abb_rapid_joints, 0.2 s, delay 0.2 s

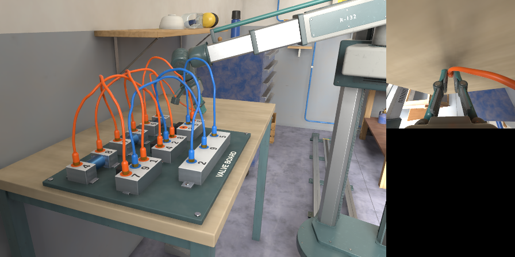R joints 62 75 127 127 -24 -92 -53, 266 -597 32, -49 4 -87, -10 -100 1, 12. Torso joints 698. Base. Camera 1192 42 355, -76 -55 -34, -59 81 0
MoveAbsJ [61.6,74.7,127.4,127.3,-24.3,-91.7,-52.9], vmax, fine, tool0;
g_MoveTo 12.4;
Set_torso [698.3];
Set_base [0.0,0.0,0.0];

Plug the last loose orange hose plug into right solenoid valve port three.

MoveAbsJ [59.3,76.8,95.3,95.3,-9.9,-88.1,-39.7], vmax, fine, tool0;
g_MoveTo 0.0;
Set_base [-0.1,0.0,0.0];
